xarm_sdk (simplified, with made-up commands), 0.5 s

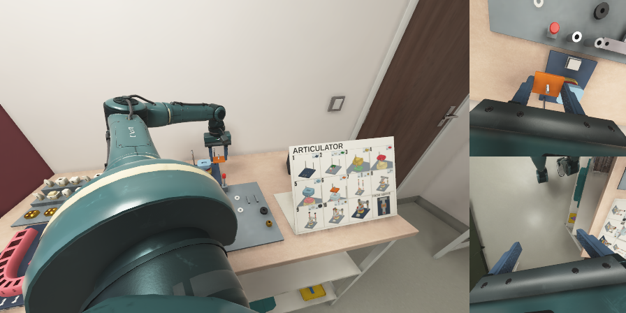R 389 -148 372, 0 0 -100, 0 100 0, 110. L 314 635 124, 0 -1 -100, -94 33 0, 53. Base. Head 60 32. Camera 74 77 513, 42 73 -53, 86 -50 0
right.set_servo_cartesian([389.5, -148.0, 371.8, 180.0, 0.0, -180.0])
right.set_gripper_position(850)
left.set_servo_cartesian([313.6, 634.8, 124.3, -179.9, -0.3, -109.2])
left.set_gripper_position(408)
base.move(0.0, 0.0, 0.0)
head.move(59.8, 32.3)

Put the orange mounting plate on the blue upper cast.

right.set_servo_cartesian([389.4, -147.9, 372.0, 180.0, 0.0, -180.0])
left.set_servo_cartesian([263.4, 696.8, 108.4, -180.1, -0.1, -109.2])
left.set_gripper_position(332)
head.move(59.7, 32.3)
